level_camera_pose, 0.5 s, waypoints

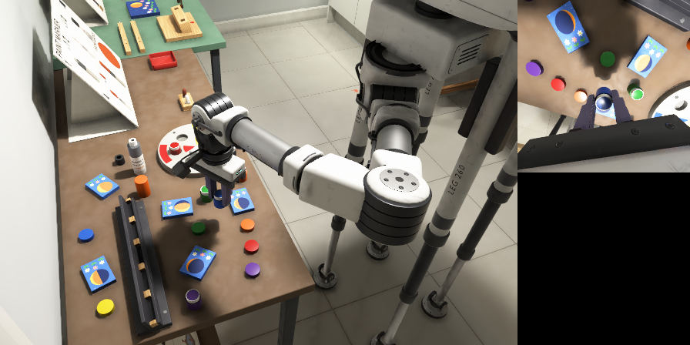R -83 694 638, -1 100 0, -82 -1 58, 28. Base. Camera 1534, 0 70 72, 100 -1 0
R479673410499600500418499558028 B500500500

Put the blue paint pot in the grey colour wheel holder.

R473668445499600500418499558020
